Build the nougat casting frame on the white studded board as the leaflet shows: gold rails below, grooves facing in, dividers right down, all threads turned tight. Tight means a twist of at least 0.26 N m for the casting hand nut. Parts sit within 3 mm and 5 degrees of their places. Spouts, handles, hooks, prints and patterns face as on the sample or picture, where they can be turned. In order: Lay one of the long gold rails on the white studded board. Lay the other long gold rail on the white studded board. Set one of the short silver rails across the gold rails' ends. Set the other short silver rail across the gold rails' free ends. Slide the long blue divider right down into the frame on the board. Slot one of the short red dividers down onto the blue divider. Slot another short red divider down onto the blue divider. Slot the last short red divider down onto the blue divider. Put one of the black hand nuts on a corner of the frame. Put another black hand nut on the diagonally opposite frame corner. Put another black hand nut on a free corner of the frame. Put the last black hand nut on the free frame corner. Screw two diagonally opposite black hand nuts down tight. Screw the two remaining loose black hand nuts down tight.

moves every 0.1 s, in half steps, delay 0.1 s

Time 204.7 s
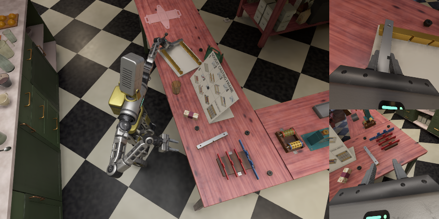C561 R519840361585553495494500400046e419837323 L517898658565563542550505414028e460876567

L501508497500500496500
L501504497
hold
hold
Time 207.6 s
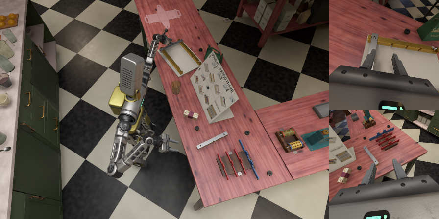C561 R519840361585553495494500400046e419837323 L521875642572561534543500410046e457879566

L523448402499518498500
L523448402499518498500e506512490
L523446402501518497500
L523446402501518497500
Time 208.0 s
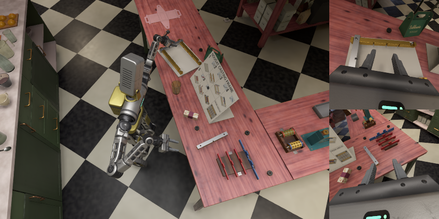C561 R519840361585553495494500400046e419837323 L526864622576560525531500405046e457881564

L522448401499518498500
L522448401499520498500
L523448402499520498500
L524452400499518498500e501482513
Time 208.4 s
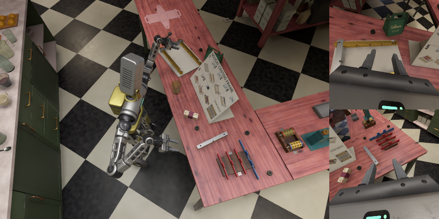C561 R519840361585553495494500400046e419837323 L530852601579559516519501402046e460880565

L525456397499518498500e498480515
L523462393499520498500
L523466393499520498500
L523472393499518498500
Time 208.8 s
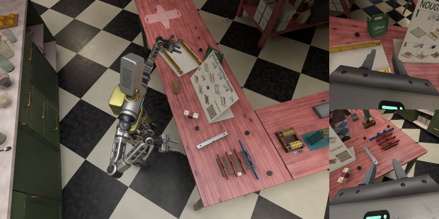C561 R519840361585553495494500400046e419837323 L535843578581558505506500400046e461876567

L525476392500520496500
L523482391500520496500
L523488391499520498500
L522492389499520498500
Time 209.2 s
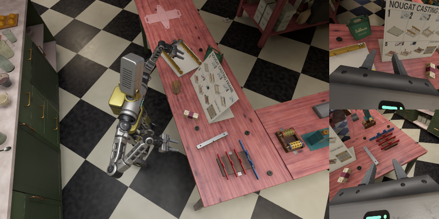C561 R519840361585553495494500400046e419837323 L540839555582556494492500400046e465872569

L522496389499520498500
L523500391499520498500
L523502391498520497500
L522504389498520497500
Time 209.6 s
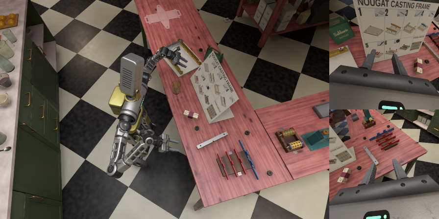C561 R519840361585553495494500400046e419837323 L545838531581556482478500402046e470864572

L522502389498520497500
L524500388499520498500
L523500391499520498500
L522502401498518497500
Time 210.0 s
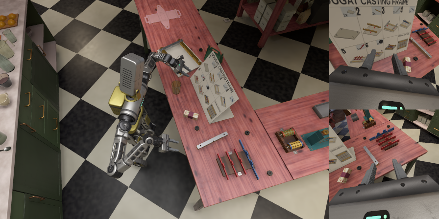C561 R519840361585553495494500400046e419837323 L550839507578555470464500407046e477845576

L518502413498516497500
L513502436499512498500
L509500460499508498500
L506498483
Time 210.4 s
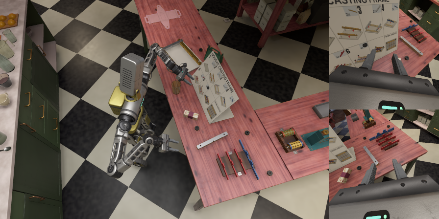C561 R519840361585553495494500400046e419837323 L553840491575554462455500411046e481826574

hold
L502498499
hold
hold
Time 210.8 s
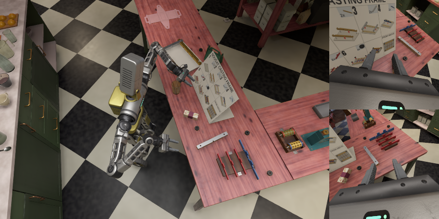C561 R519840361585553495494500400046e419837323 L554840489575553461454500411046e481825574

B500500499
B497500492
B491500479
B484500464
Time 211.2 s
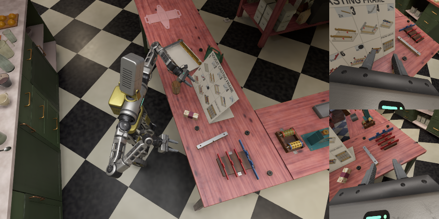C561 R515840359584553493492500400046e414837324 L554840486574553459452500412046e483825573

R494498499 L496498498 B478501451
B474502440
R497500500 B471502432
L500500500 B470502428
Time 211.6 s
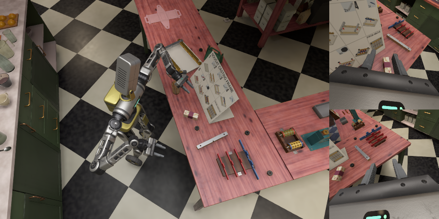C561 R487840349582553478475500403046e381837332 L547840468566553447438500422046e493825565

B469502428
B470502430
B473502436
B477501445
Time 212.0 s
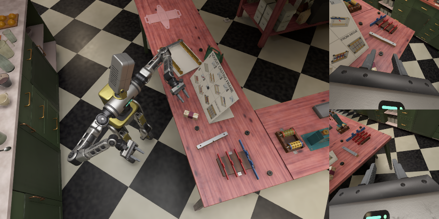C561 R452840344576553462455500411046e345837350 L535839448554553434423500437046e502824554

B482501457
R503500499 B487500470
L502500501 B494500485
R504500500 L502502504 B504500493
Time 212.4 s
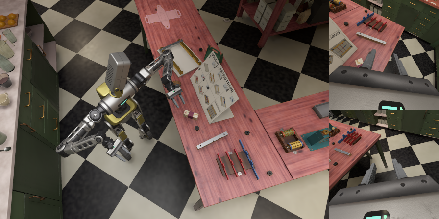C561 R435840345572553455447500415046e329837360 L528839439547553429417500444046e506825549

B516500490
L504502498 B530499479
B542499469
R501504494 B552498461
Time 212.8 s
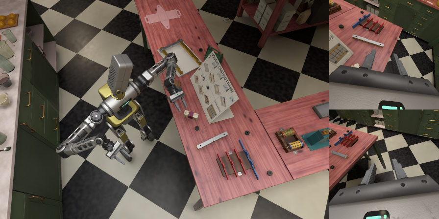C561 R436840335569553451442500419046e332837356 L534839425543553427414500449046e518825535

L502502496 B558498457
B562498454
R498500499 B562498454
B558497457
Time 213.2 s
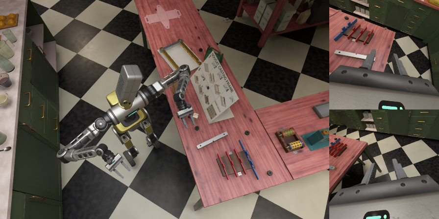C561 R436840312562553442432500427046e335837347 L545840388533553422408500461046e544825499

B550497462
L497498501 B540498469
B528500479
R501498502 B514500489
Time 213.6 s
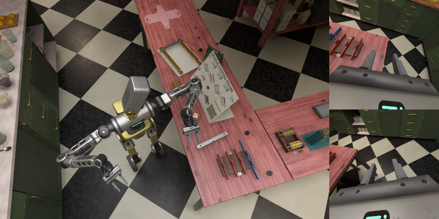C561 R433840296556553436425500434046e336837341 L549840361525553419405500470046e558825472

L500498506
hold
hold
hold
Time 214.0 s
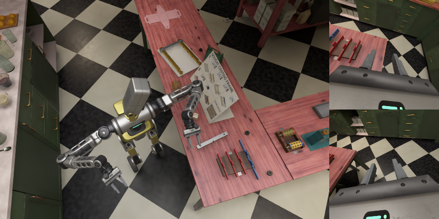C561 R433840296556553436425500434046e336837341 L548839360525553419404500471046e559825471

hold
hold
hold
L508504502500506500500
L517510506500512500500
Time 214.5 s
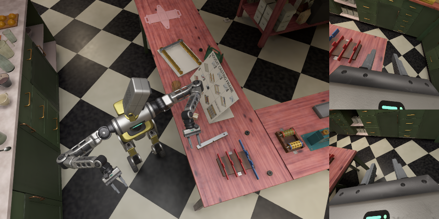C561 R433840295556553436425500434046e336837341 L549840360525553419404500471046e559827472

L528518513500520500500
L536524515500528500503
L543530517500534500500
L547530520500538500500
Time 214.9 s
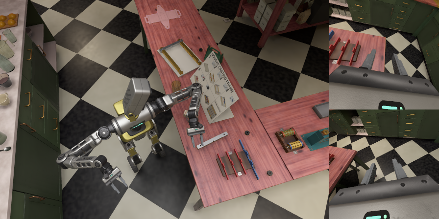C561 R433840295556553436425500434046e336837341 L555844363510553416401500488049e557845475

L546530522500538500500
L546532521500538498500
L544534523500538498500
L543534525500538498500
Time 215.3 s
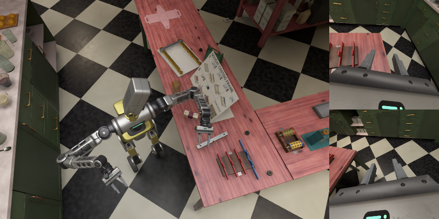C561 R433840295556553436425500434046e336837341 L565851367486553416401499516049e555853476

L543536527500538498500
L540540528500538498500
L533538526500534498500
L529534526502528499500
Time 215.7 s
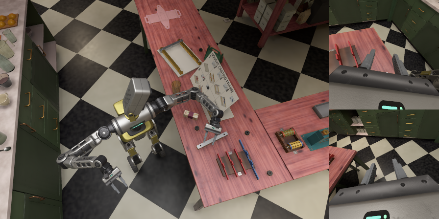C561 R433840295556553436425500434046e336837341 L574859373464553423409500542049e557849473

L527532525502524499503e512472484
L528534527503526497500e511508470
L526540529503528497500e511540455
L527546531503530497500e511546445
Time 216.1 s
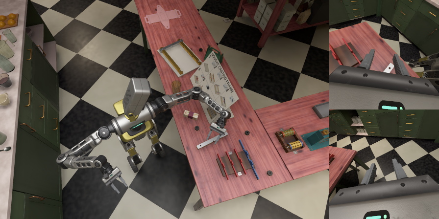C561 R433840296556553436425500434046e336837341 L580866379450555433420500559052e560850467

L528554536505534497500
L529558540505536495500
L528562544505538495500
L523556541505532495500
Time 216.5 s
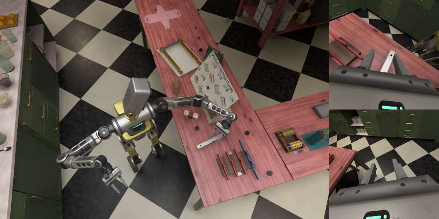C561 R433840295556553436425500434046e336837341 L587877387437558448437500578052e562856453

L516542529503524495500e509488461
L513532522503518497500e510472474
L513528522503516497500e510464476
L510524517503514497500e506470477
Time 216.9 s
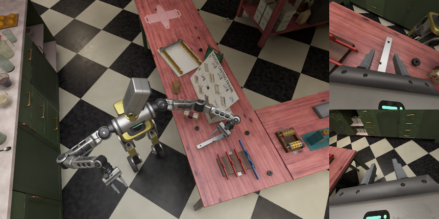C561 R433840295556553436425500434046e336837340 L590886393430560461452500588052e564851446

L509520514501510496500e507478479
L506512510500506498500e503484486
L503506505
hold
